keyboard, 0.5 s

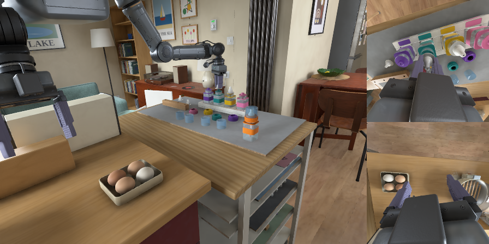R -274 157 351, 23 94 -25, -55 -9 -83, 94. L 194 280 1261, 0 100 0, 32 0 -95, 24. Base. Camera 436, -3 37 93, 100 7 0

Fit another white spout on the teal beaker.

L> f17 x4
